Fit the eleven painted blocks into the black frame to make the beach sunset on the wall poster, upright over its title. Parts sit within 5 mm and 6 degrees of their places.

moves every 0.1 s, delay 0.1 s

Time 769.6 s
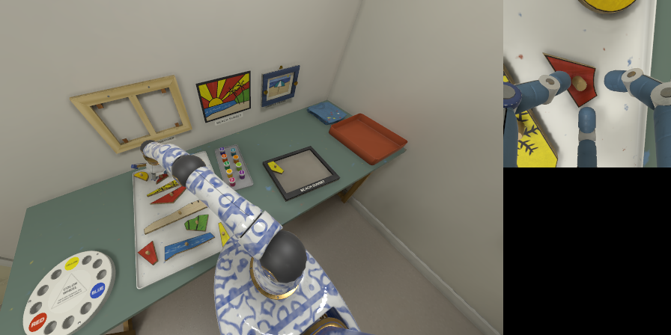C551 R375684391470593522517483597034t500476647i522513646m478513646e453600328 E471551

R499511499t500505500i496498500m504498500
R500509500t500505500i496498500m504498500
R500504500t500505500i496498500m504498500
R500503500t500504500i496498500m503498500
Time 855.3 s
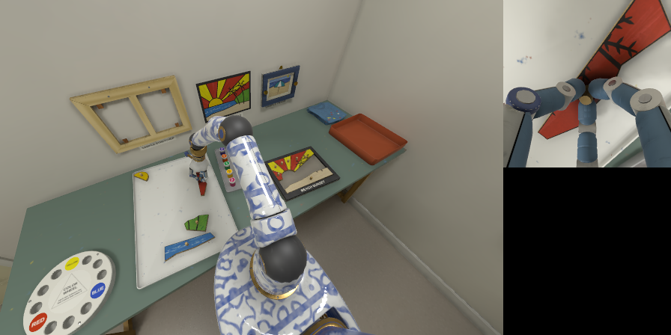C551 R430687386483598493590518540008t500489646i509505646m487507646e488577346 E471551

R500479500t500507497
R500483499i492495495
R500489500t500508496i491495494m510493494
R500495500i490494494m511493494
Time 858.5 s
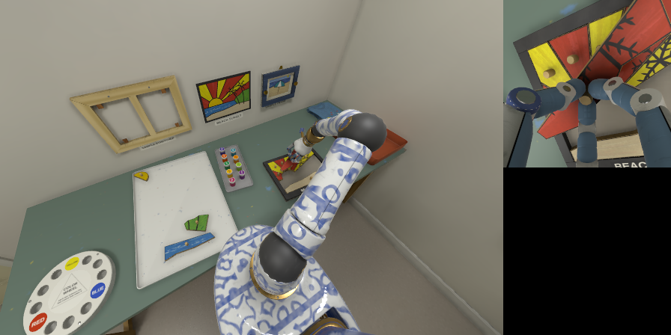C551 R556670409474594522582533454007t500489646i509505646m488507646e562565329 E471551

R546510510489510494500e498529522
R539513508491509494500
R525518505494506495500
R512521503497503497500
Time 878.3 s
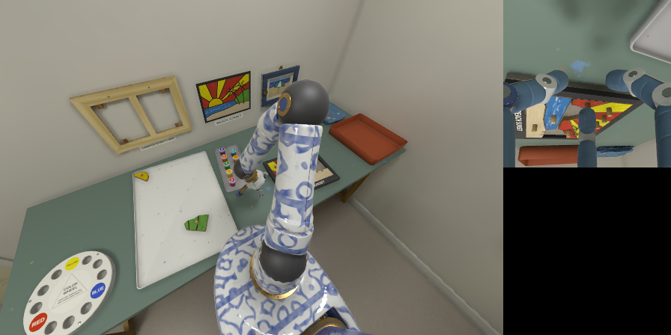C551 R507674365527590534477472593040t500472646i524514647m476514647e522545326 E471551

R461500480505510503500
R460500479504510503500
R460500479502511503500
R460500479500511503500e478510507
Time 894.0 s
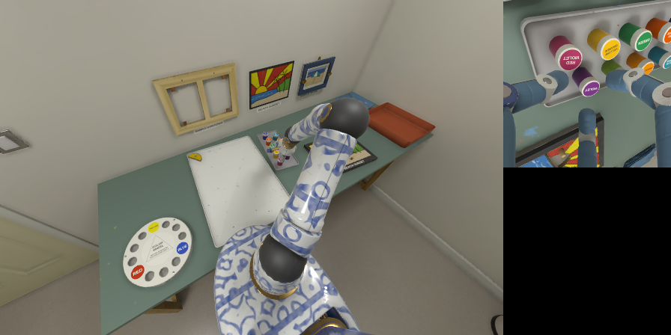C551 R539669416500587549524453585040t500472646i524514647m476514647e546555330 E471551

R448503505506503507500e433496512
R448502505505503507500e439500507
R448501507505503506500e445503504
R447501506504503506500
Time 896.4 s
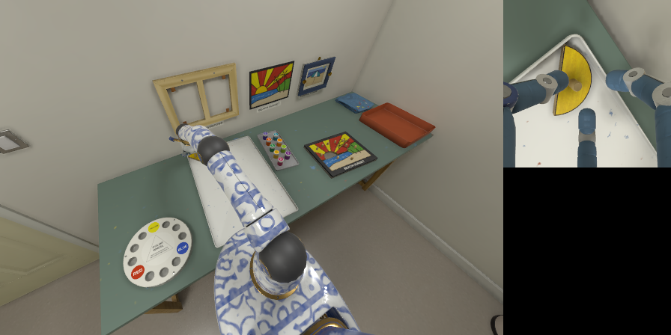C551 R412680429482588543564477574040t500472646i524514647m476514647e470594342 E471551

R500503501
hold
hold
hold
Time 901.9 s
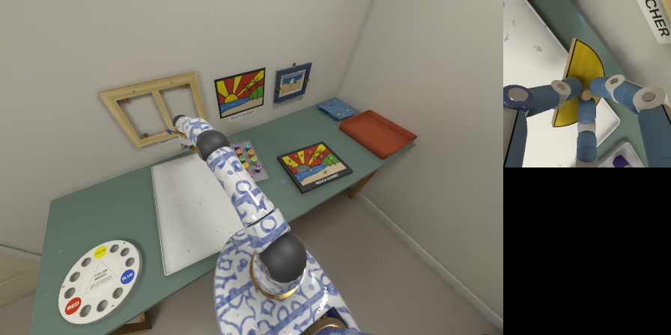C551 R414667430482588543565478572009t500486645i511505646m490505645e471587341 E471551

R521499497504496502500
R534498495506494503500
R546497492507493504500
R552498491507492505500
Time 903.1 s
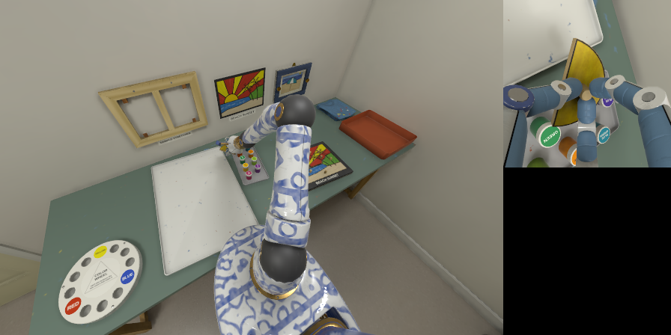C551 R471666421457571555543463582009t500486645i510505645m490505645e525561341 E471551

R553502493502492499500
R553502493501491498500
R555501494501491498500
R556501494501492497500e575549468
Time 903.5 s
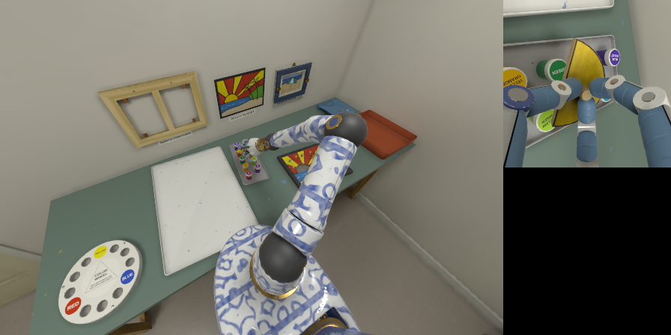C551 R494666417452571551531459586009t500486645i510505645m490505645e556568335 E471551

R556501494500492496500e563550466
R555502494498492496500
R554504493497492496500
R553505493496492495500
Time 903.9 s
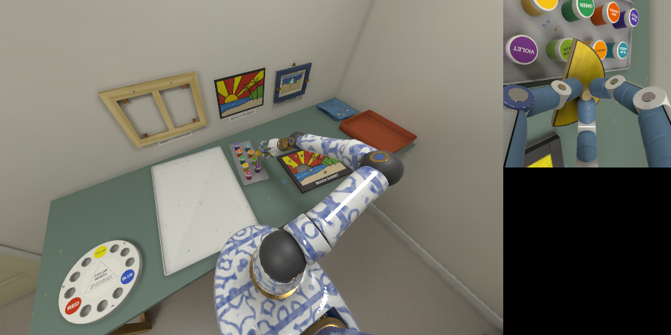C551 R518667414450574544518458589009t500486645i510505645m490505645e583588322 E471551

R552505493495492494500
R552505493494492493500
R552505493493491493500e504512497
R553506494493491493500
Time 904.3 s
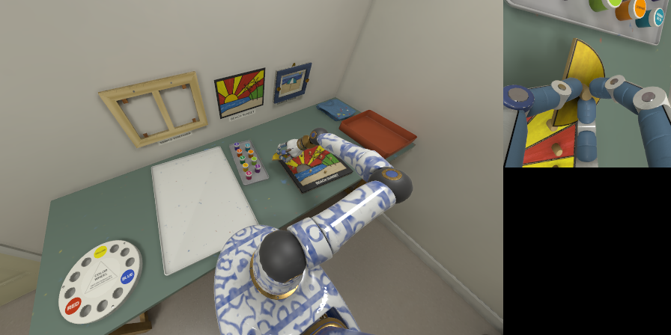C551 R541669410452581533502464593009t500486645i510505645m490505645e591597314 E471551

R552506494492492493500
R550506494491492493500
R545509495492492493500
R538513496493494494500
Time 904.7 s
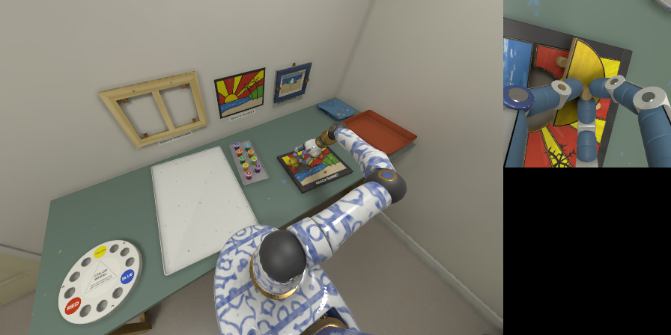C551 R564672407456588517487475596009t500486645i510505645m490505645e590600316 E471551

R525518497495496495500
R512522499e497514510
R504518501499499498500
R501511501t499502499i495497498m504498498
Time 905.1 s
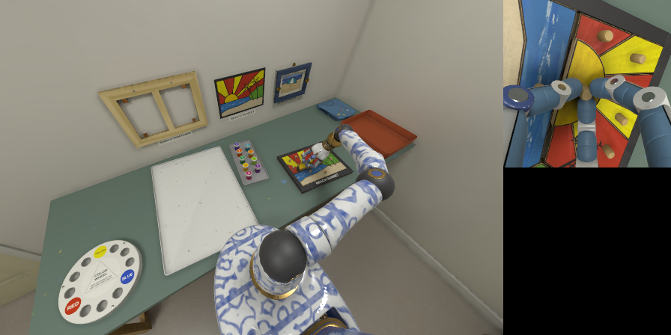C551 R574680405460591509481481596009t500486645i510505645m490505645e588605320 E471551

Rt499502499
Rt499503499
Rt499503498
Rt499503498
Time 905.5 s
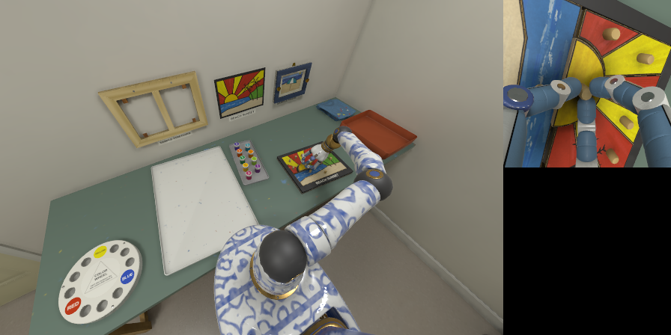C551 R574682406460591509480482596009t500485645i511505646m490505645e588607321 E471551

Rt499503498
R499501501t499503499
R498502502t499503499i495498497
R497502502501500501500t499503499
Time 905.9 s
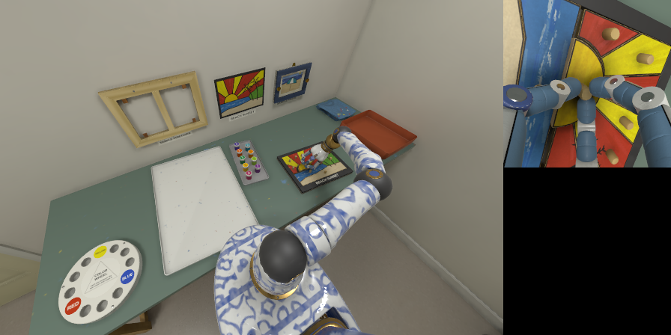C551 R573682406460591509480482596009t500485645i511505646m490505645e588607321 E471551

R497501501
hold
hold
R500500500500499500500
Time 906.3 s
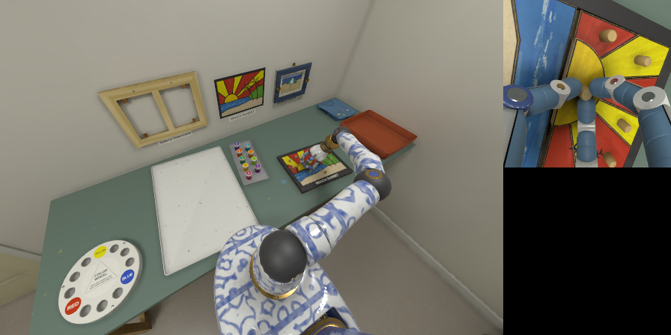C551 R573683406460591510480481596009t500485645i511505645m490505645e588607321 E471551

hold
Ri496498498
hold
R500500500500500499500
R500501500501499498500
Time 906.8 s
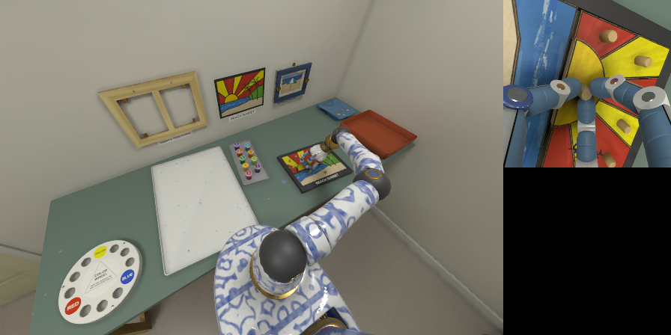C551 R573683406460591510480481596009t500485645i511505645m490505645e588608322 E471551

R500503500
R500504500500500500500
R499505500
R500505500
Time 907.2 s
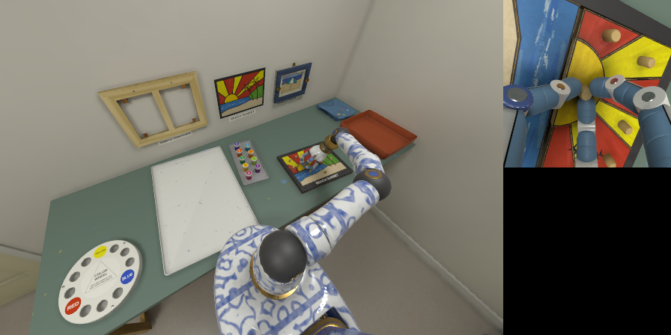C551 R573684407461591510479480596009t500485645i511505645m490505645e588608322 E471551

R500505500
R500505500
R500504501
R500503501
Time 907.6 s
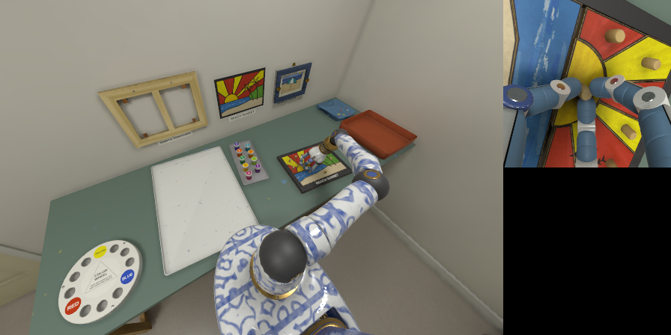C551 R572686407461591510479481596009t500485645i511505645m490505645e588609322 E471551

R500502500
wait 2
Ri496498498m503498498
R499500500t500501500i499499500m501499500
Rt500499500i501500500m499500500
R500499500t500498500i501501500m499501500
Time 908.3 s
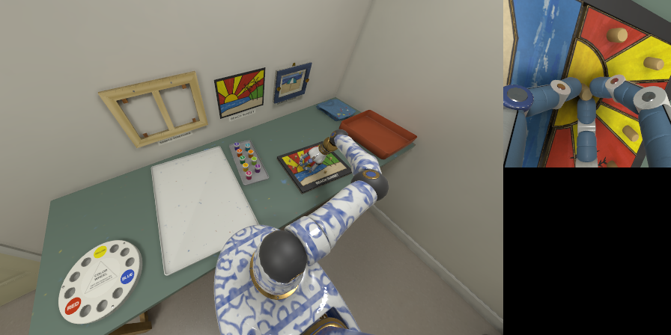C551 R572687407461591510479481596010t500485645i511505646m489505645e587609322 E471551

R500498500t500498500i502501500m498501500
R500495500t500497500i502501500m498501500
R500484500t500494500i507504500m493504500
R500471500t500488501i512507501m488507501
R500463500t500483501i516510501m484510501e501483495
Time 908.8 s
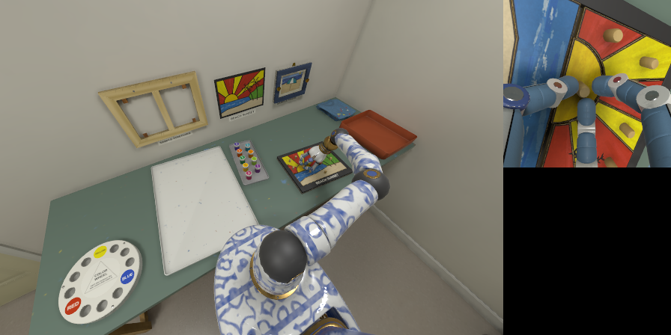C551 R572684407461591510479481596017t500481645i514507646m487507645e587607322 E471551

R500460500t500482501i516510501m483510501
R500460500t500489500i511508500
R500459500
R504459497t500499500i503502500m497502500
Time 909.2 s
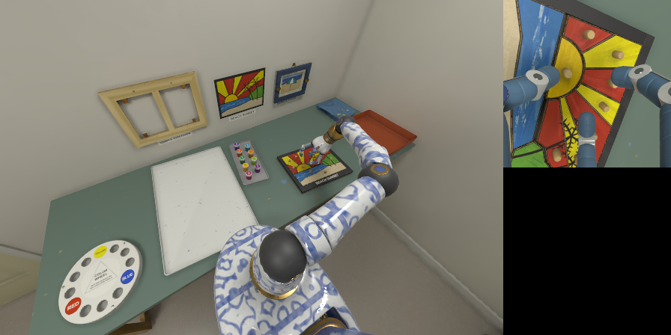C551 R573667407461592510479480596056t500462646i531517647m469517646e587599320 E471551

R509460493e500483493
R517464486e503486488
R525470480e505487484
R527481478e507492484
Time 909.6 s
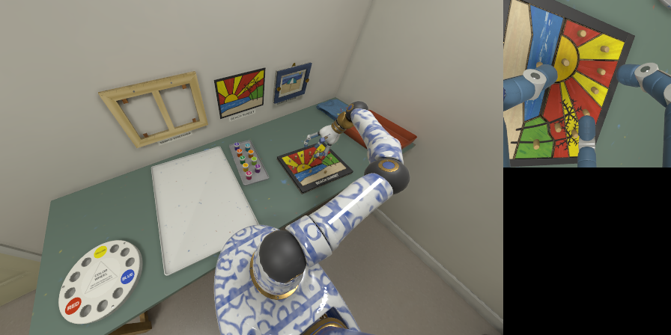C551 R577650403461592510479480596061t500461646i533519647m467519646e587590317 E471551

R524492481e507498486
R516499487
R508500493
hold
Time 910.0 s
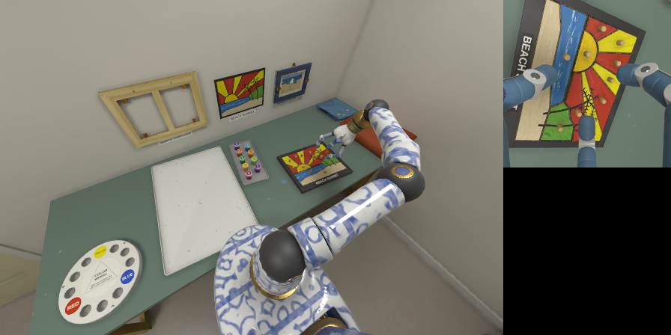C551 R586645396461591510479480596061t500461646i533519647m467519646e590588310 E471551

hold
hold
R500500500
hold
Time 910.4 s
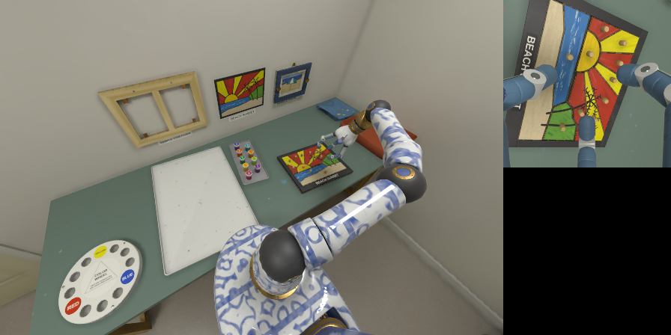C551 R587645395461591510479481596061t500461646i533519647m467519646e590588310 E471551

hold
hold
hold
hold
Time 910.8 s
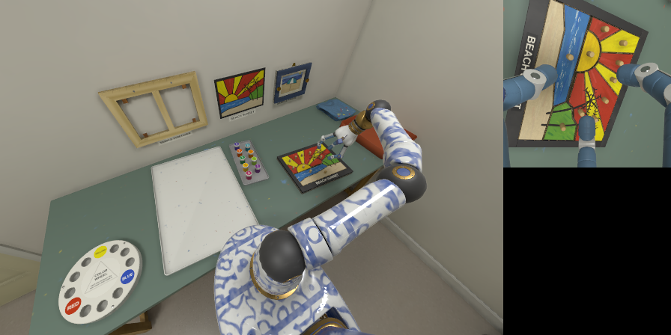C551 R587645395461591510479481596061t500461646i533519647m467519646e590588310 E471551

done
